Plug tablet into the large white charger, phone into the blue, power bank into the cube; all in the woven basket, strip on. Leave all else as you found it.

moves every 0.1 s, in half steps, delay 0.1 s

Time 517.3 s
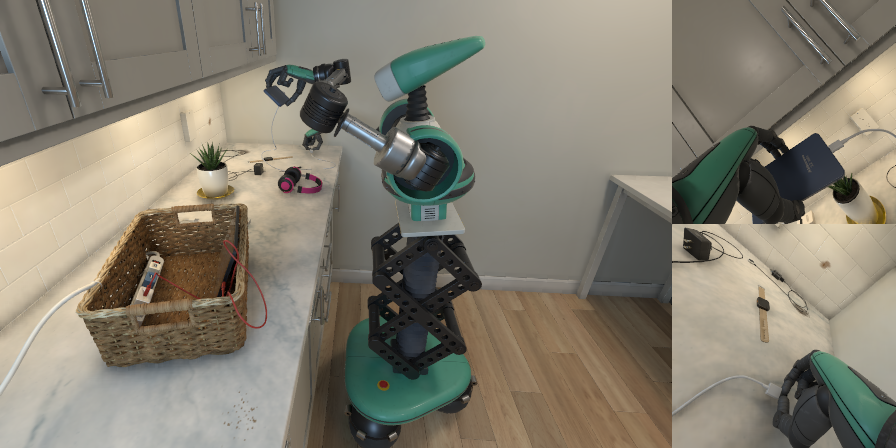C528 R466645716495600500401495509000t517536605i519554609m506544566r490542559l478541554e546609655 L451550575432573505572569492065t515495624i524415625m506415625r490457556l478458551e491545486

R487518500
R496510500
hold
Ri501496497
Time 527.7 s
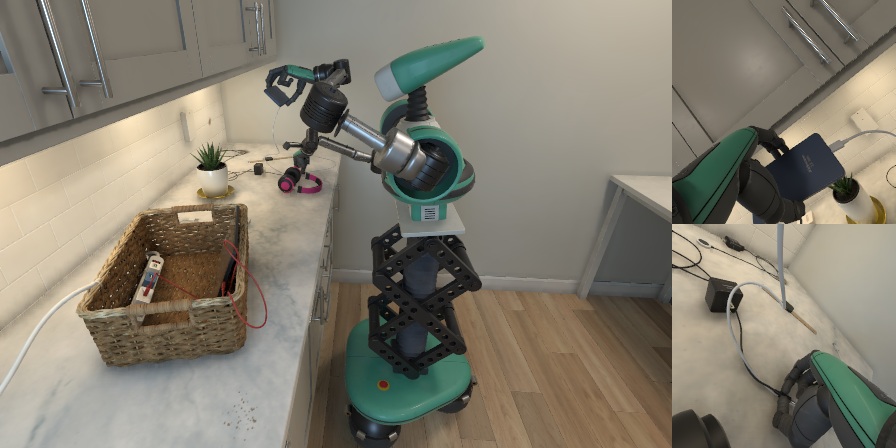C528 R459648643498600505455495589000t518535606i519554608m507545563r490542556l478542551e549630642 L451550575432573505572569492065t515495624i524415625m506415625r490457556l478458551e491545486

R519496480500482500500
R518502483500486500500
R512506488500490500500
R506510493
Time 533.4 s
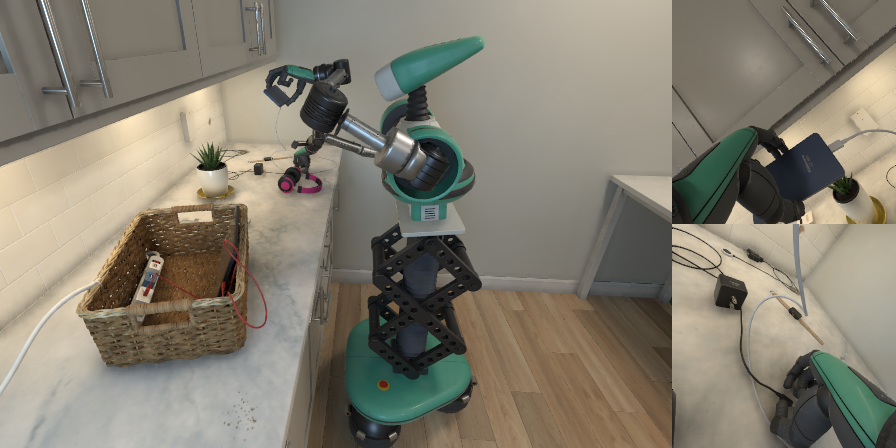C528 R461649649497600504439495579007t517531606i518562608m507544575r490541566l478539559e557627646 L451550575432573505572569492065t515495624i523415625m506414625r490457556l478458551e491545486

Rt500504500i500495500
R500502500i500495500
Rt500502500i500495500
Rt500503500i500495500
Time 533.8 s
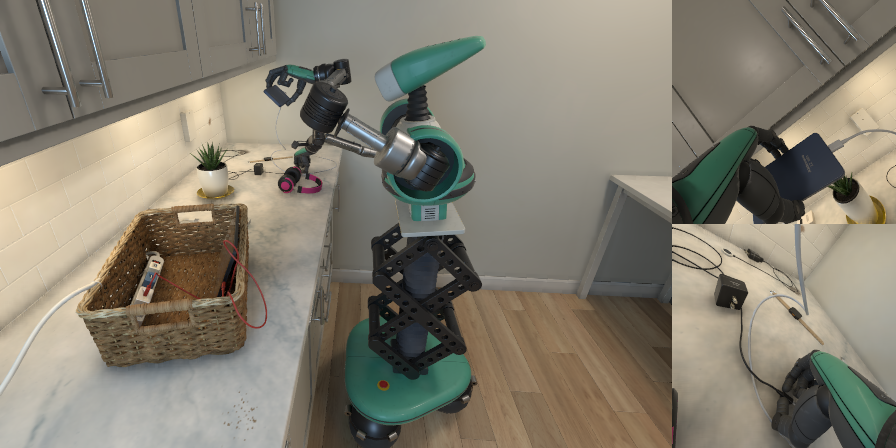C528 R461649649497600504439495579000t517535606i519556608m507544575r490541566l478539559e557627646 L451550575431573505572569492065t515495624i523415625m506414625r490457556l478458551e491545486

Rt500500499i500498499
Rt501503498i501496498m500500498r500500499l501501499
Rt501506497i501494496m500500497r500500497l501500497
Ri501493497m500500497l501500497
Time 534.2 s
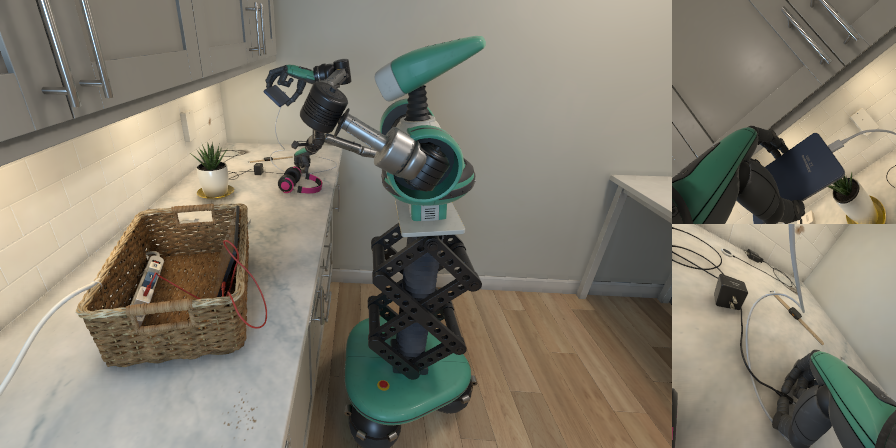C528 R461649649497600504439495579000t517535606i519554608m507544574r490541565l479539559e557627646 L451550575432573505572569492065t515495624i523415625m506414625r490457556l478458551e491545486

Ri501494497m500500497r500500497l501500497
Rm500500497r500500497l501501497
Ri501494497m500500497
Rm500500497r500500497l500500498
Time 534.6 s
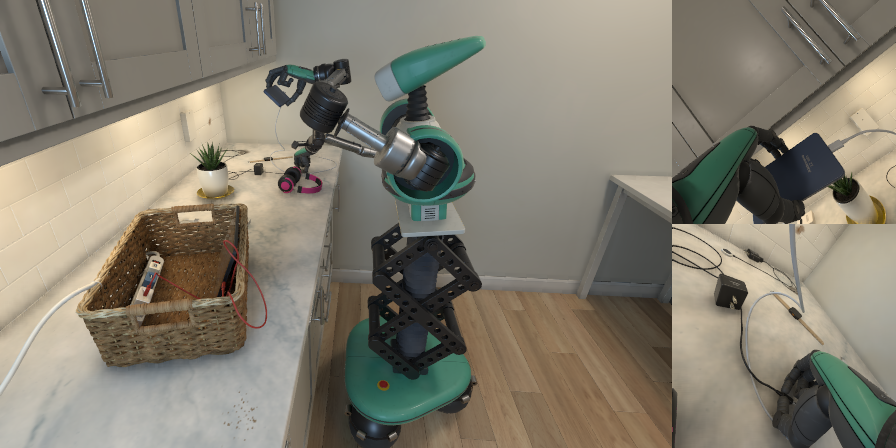C528 R461649649497600504439495579000t518535606i519554608m507544570r490540561l479540555e557627646 L451550575432573505572569492065t515495624i523415625m506414625r490457556l478458551e491545486

R500498500m500500497r500501497l500500498
R500486500
R500470500m500500497r500501497l500501498
R502454499
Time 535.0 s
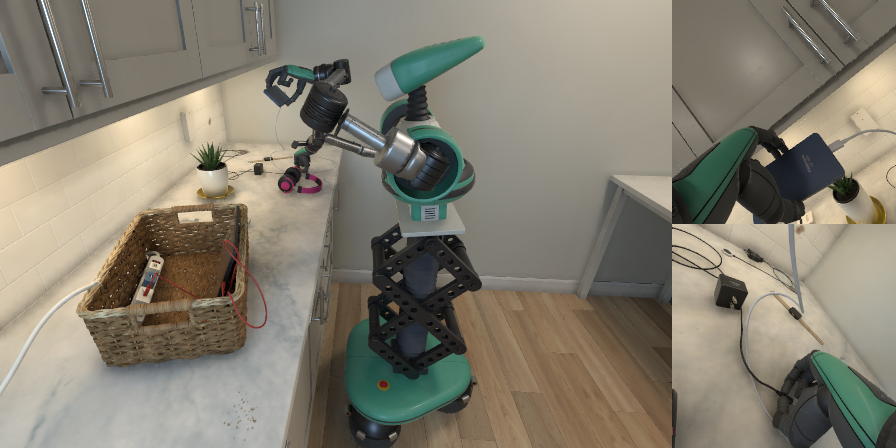C528 R461647649497600504439495579000t518535606i519554608m507544566r490541558l479540553e556626646 L451550575432573505572569492065t515495624i523415625m506414625r490457556l478458551e491545486

R501448497t501506497m500500497r500501498 L502498504
R500454491 L498498525
R500462485m500501498r500501499l500501499 L498498547e511494543
R500474480 L497500559e520484552
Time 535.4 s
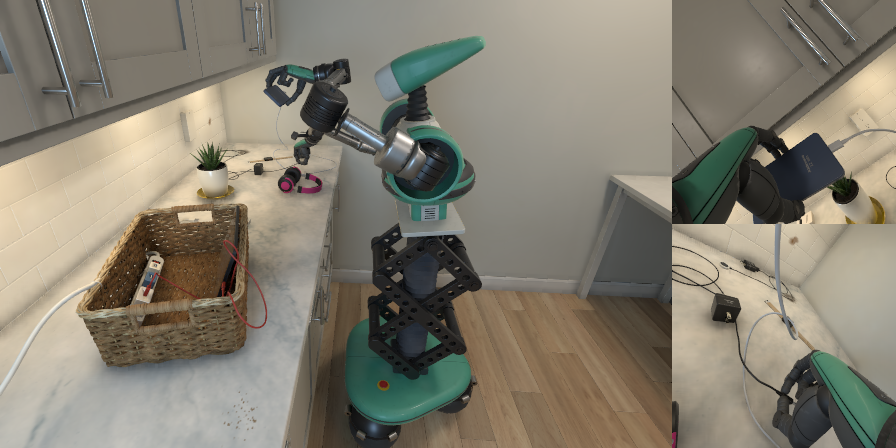C528 R460637648497600504439495579000t518536606i519554608m507544563r490542556l479541551e553624647 L450550578432573505572569493065t514495624i523415625m506414625r490457556l478458551e492545491

R500484480 L497500559e526478552
R500492487 L497498556e531476552
L497500554e531482552
L497498554e527494554
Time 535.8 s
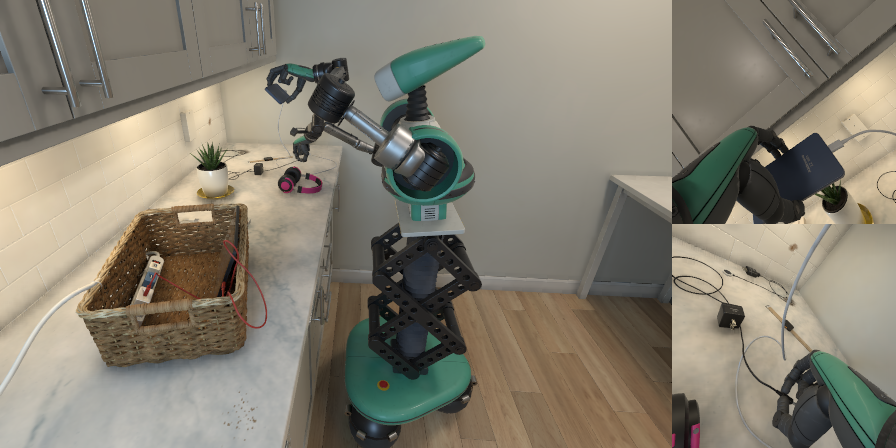C528 R460635645497600504439495579000t518536606i519554608m507545562r490542556l478542551e551624647 L449550590432573505572568492065t514495624i523415625m506414625r490457556l478458551e498541502

L497498556
L496498557
L498498552
L500498529
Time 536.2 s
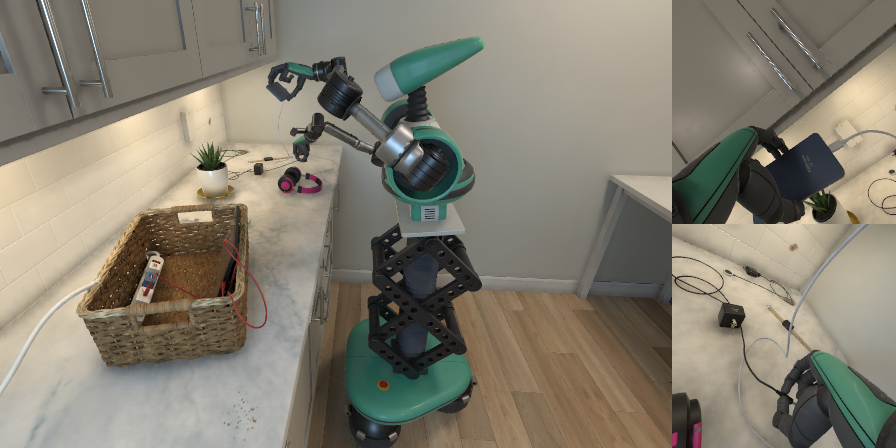C528 R460635645497600504439495579000t518536606i519554608m507545562r490542556l478542551e550624647 L448550603432573505573568492065t514495624i523415625m506414625r490457556l478458551e503543514

L502498508
hold
hold
hold
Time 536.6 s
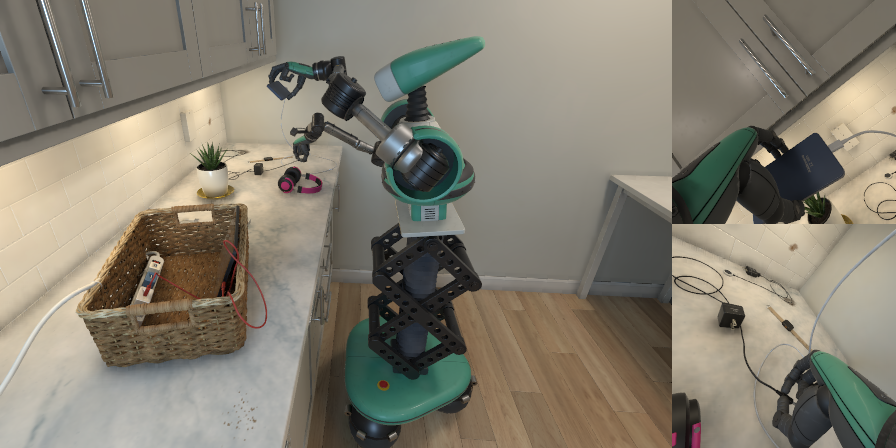C528 R460635645497600504439495579000t518536606i519554608m507545562r490542556l478542551e551624647 L448550605432573505572568492065t514495624i523415625m506414625r490457556l478458551e503543515

hold
hold
hold
hold
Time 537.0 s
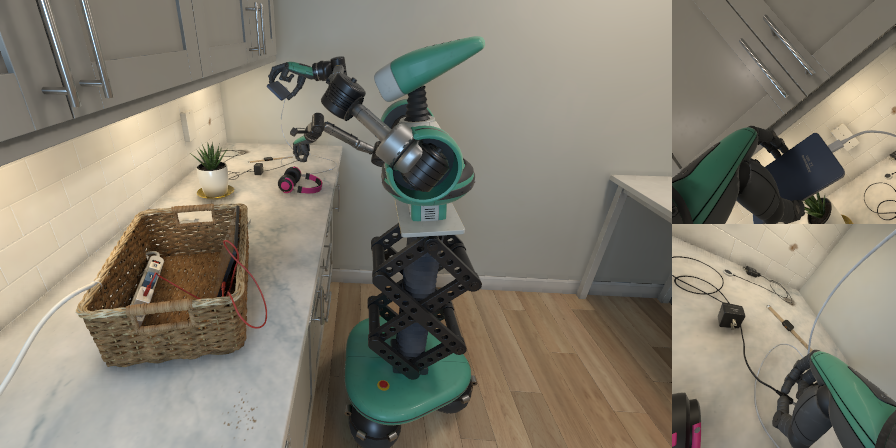C528 R460635645497600504439495579000t518536606i519554608m507545562r490542556l478542551e551624647 L448550605432573505572569492065t514495624i523415625m506414625r490457556l478458551e503543515

hold
Li500513499m499512498
hold
hold
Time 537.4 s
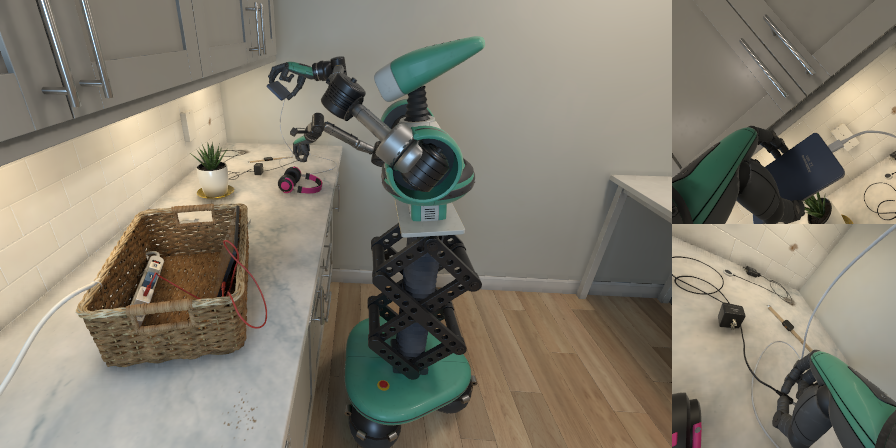C528 R460635645497600504439495579000t518536606i519554608m507545562r490542556l478542551e551624647 L448550605432573506572569492065t514495624i524415625m506414625r490457556l478458551e503543515

hold
hold
hold
R496498491500484500500
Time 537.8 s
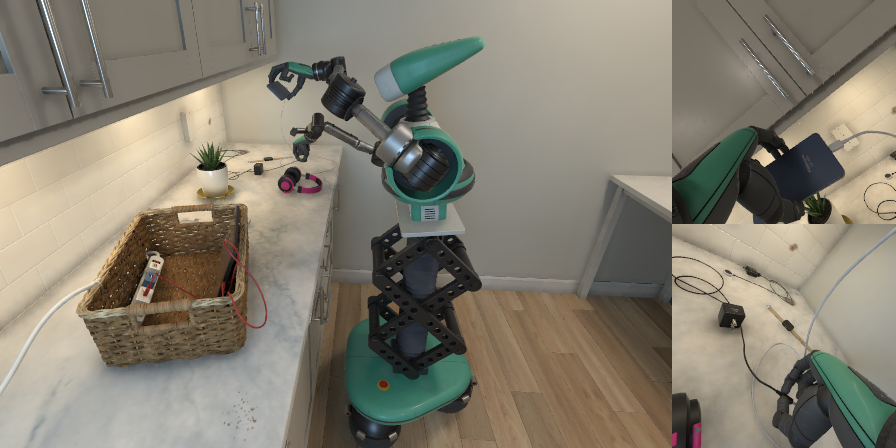C528 R460635645497600504439495579000t518536606i519554608m507545562r490542556l478542551e551624647 L448550605432573506572569492065t514495624i524415625m506415625r490457556l478458551e503543515

R492500484501470502500
R491500480501464502500
R491500480500462500500
R491500480500462500500e515490508
